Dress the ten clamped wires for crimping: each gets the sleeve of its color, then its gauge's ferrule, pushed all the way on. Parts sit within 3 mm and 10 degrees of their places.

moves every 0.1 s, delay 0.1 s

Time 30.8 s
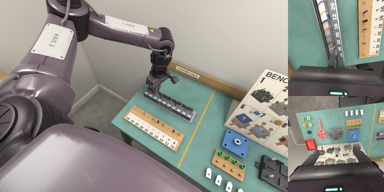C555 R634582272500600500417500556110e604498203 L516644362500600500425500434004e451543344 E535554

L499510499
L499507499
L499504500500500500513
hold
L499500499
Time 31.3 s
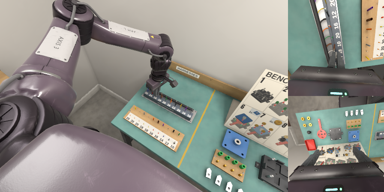C555 R634582272500600500417500556110e604498203 L516649362500600500425500434004e452545344 E535554

hold
hold
hold
L499493499
L499486499
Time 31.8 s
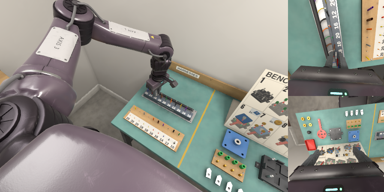C555 R634582272500600500417500556110e604498203 L515648362500600500425499434017e452545344 E535554

L499475499
L499468498
L499474491
L499486481
L500494468e499495499
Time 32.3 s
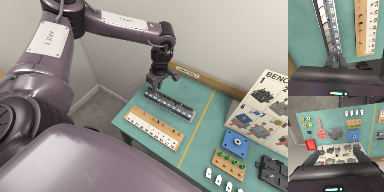C555 R634582272500600500417500556110e604498203 L515636359500600500425500434017e449540343 E535554

L500498456
L500500449
L500502448
L500512452
L499524459
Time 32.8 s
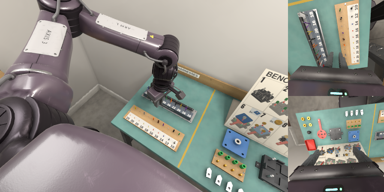C555 R634582273500600500417500556110e604498203 L516636335500600500425500434017e448539343 E535554

L499534473
L500539487
L499530496
L498517499
L499508499
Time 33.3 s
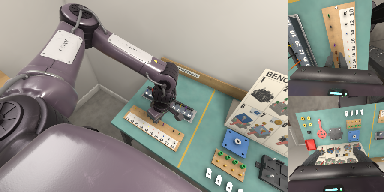C555 R634582273500600500417500556110e604498203 L516653325499600500425499434017e454548344 E535554

L499504499
hold
hold
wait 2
L499499500500500500490
hold
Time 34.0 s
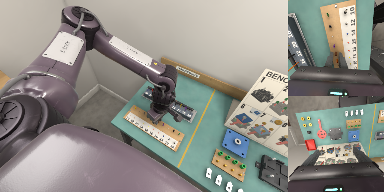C555 R634582273500600500417500556110e604498203 L516655325500600500425500434017e455549344 E535554

hold
hold
hold
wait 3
L499496499
L499490499
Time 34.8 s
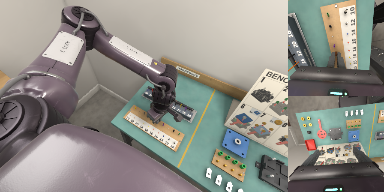C555 R634582273500600500417500556110e604498203 L516654325500600500425499434008e455549344 E535554

L499478500e496485500
L499466503
L501458511
L503458521
L505468534
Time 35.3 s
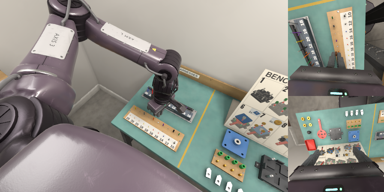C555 R634582273500600500417500556110e604498203 L517639329500600500425500434008e451542344 E535554

L506481543500500500500
L507491547
L506497546
L505500537
L504500527
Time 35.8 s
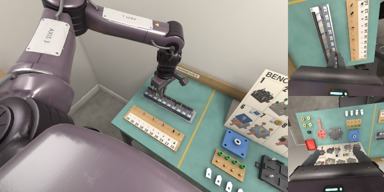C555 R634582273500600500417500556110e604498203 L520632352500600499425499434008e451538343 E535554

L501501515
L500502504
L499504500
L499504499
L499504499
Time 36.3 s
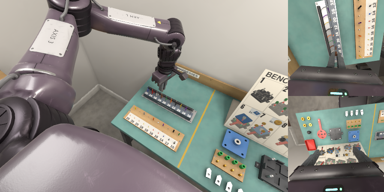C555 R634582272500600500417500556110e604498203 L521633358500600500425499434008e453538343 E535554

L499503500
L499502500
L499500499
hold
hold
L499501499
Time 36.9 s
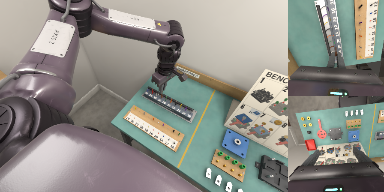C555 R634582272500600500417500556110e604498203 L521634358500600500425500434008e454539343 E535554

L499503500
L499505500
L499506499
L499509499
L499511499
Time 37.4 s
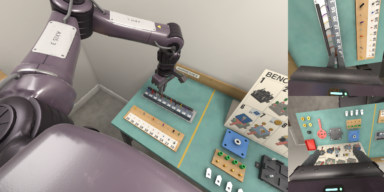C555 R634582272500600500417500556110e604498203 L522637358500600500425500434008e454540343 E535554

L499508499
hold
hold
hold
L499503499
L499508499
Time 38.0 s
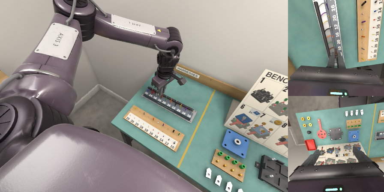C555 R634582272500600500417500556110e604498203 L522640358500600500425500434008e455542344 E535554

L499512499
L499514500
L499513499e507504500
L499510499
L499506499
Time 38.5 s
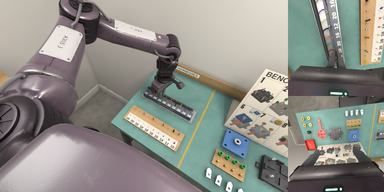C555 R634582272500600500417500556110e604498203 L521647358500600500425500434008e456544344 E535554

L498504499500500500510
hold
hold
hold
hold
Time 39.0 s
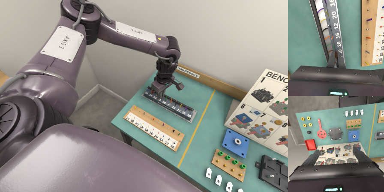C555 R634582272500600500417500556110e604498203 L521648358500600500425500434014e457544344 E535554

hold
hold
hold
L499493499
L499485499
L499474499
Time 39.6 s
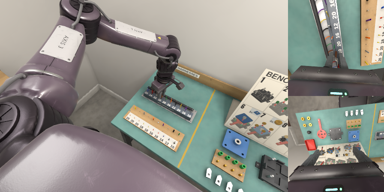C555 R634582272500600500417500556110e604498203 L521645358500600500425500434018e456543344 E535554

L500467498
L502474492
L505488482
L511496468
L515498456
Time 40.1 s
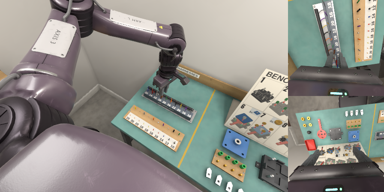C555 R634582272500600500417500556110e604498203 L524635353500600500425500434018e455539343 E535554

L517500450
L518500448
L518500448e531496496
L518501449e534491494
L516509452e535500493
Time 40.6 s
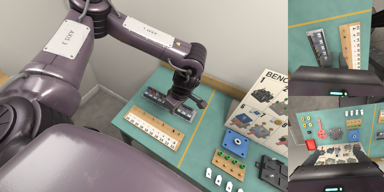C555 R634582273500600500417500556110e604498203 L535636323500600500425500434018e470538342 E535554

L514521457e534513493
L509534471e526523495
L504541486e515530498
L500532496
L498519499
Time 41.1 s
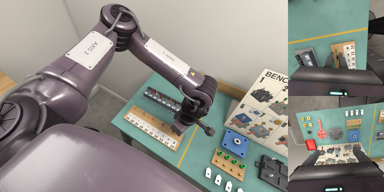C555 R633582273500600500417500556110e604498203 L540652310499600500425499434018e481549340 E535554

L498509499
L498504499
hold
hold
hold
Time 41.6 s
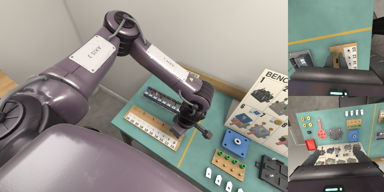C555 R634582273500600500417500556110e604498203 L540655310500600500425500434018e482550340 E535554

L499500501
hold
L499499499500500500483
L499499499
hold
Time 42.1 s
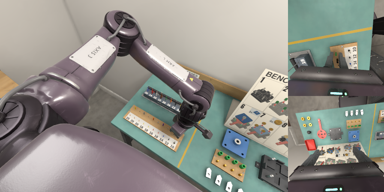C555 R634582273500600500417500556110e604498203 L540655310500600500425499434018e482550339 E535554

hold
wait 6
L498500500
hold
hold
L498496500
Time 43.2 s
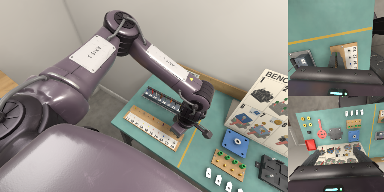C555 R634582273500600500417500556110e604498203 L540655310500600500425500434004e482550340 E535554

L498489500
L498476501
L497464503
L495458512
L492460523e480470503
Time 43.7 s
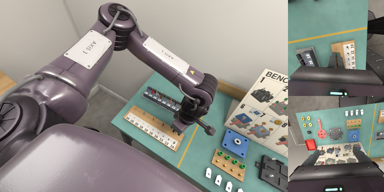C555 R633582273500600500417500556110e604498203 L539643311500600500425500434004e477542341 E535554

L489471535e478472502
L487484544e477482502
L486494548e477492503
L486498548
L486500548
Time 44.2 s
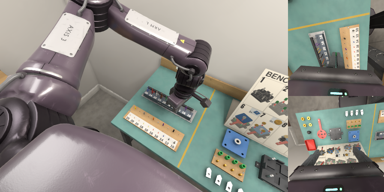C555 R634582273500600500417500556110e604498203 L534632330500600499425499434004e467533342 E535554

L486500546
L488499538
L491499528
L495502516
L498504506
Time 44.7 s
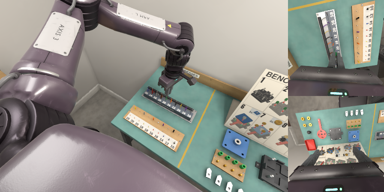C555 R634582272500600500417500556110e604498203 L528632352500600499425499434004e460533342 E535554

L499505500
L499505499
L498504499
L498503499
hold
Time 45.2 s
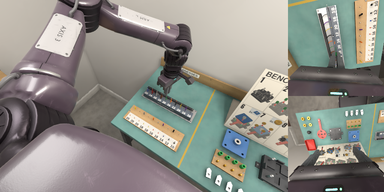C555 R634582272500600500417500556110e604498203 L527635354500600500425499434004e460535343 E535554

hold
hold
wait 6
L499502500
L500503500
L500505499
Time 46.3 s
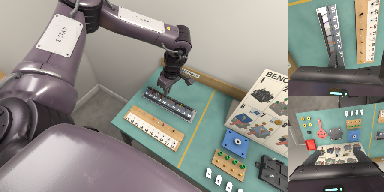C555 R634582272500600500417500556110e604498203 L527636354499600500425499434004e461535343 E535554

L499506499
L499507499
L499507499
hold
hold
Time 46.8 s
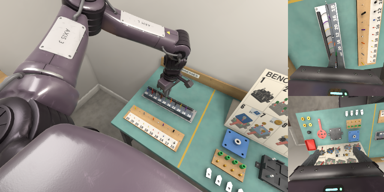C555 R634582272500600500417500556110e604498203 L527640354499600500425499434004e462537343 E535554

hold
L499504499
L499508499
L499513500
L499514500
L498513499
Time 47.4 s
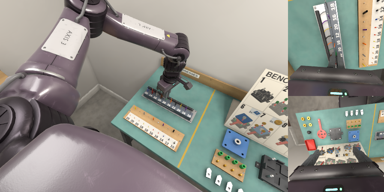C555 R634582272500600500417500556110e604498203 L527643354500600500425499434004e463539343 E535554

L498510499
L499506500
L499504500501500499513
hold
L498500499500499500500
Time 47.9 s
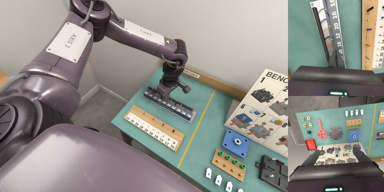C555 R634582272500600500417500556110e604498203 L527648354500600500425500434004e463542343 E535554

hold
hold
hold
hold
hold
L499493499
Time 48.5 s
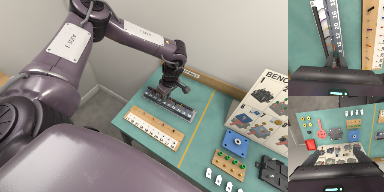C555 R634582272500600500417500556110e604498203 L527649354500600500425500433017e463542343 E535554

L499485499
L499473499
L498467498
L493474490
L485488480
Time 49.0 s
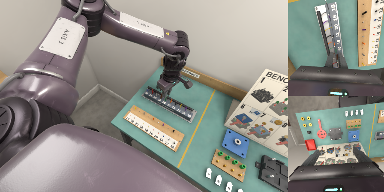C555 R634582272500600500417500556110e604498203 L527637353500600500425500433017e459536343 E535554

L477496469
L471501460
L470509457
L473520461
L481534474
